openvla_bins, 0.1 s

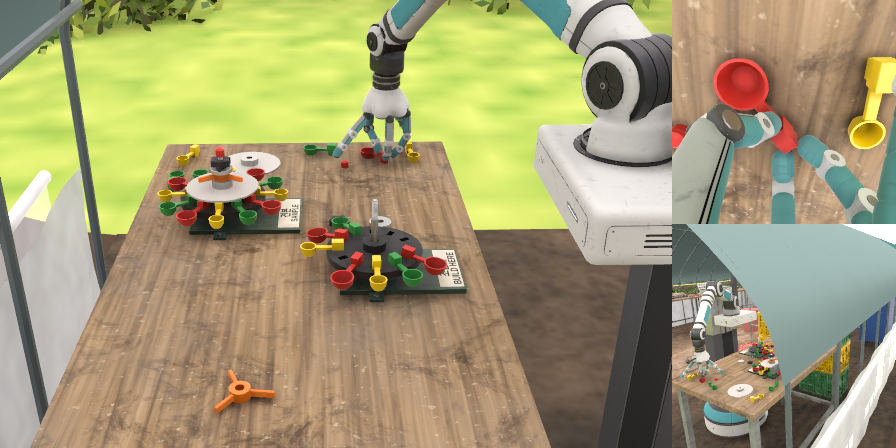R 109 -165 1832, 0 89 46, 69 33 -64, 20, tips 0 -17 147, 113 -37 129, 11 15 148, -11 14 148, -113 -36 129. Base. Camera 722, -1 -89 -46

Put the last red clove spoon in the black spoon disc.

128 127 124 128 120 124 8 128 131 126 125 129 131 126 126 127 130 126 127 130 129 130 128 128 128
